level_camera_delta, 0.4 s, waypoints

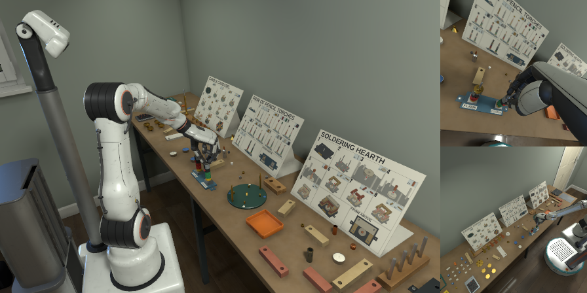R -109 690 1166, -1 100 2, 97 0 26, 6, tips 20 54 176, 34 83 178, 9 80 177, -14 60 82, -31 58 75. Base. Camera 827, -3 48 88, 100 7 0

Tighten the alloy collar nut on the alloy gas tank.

R500504498498589500494t502505499i499496499m499497499r499501498l500501498 B500500500
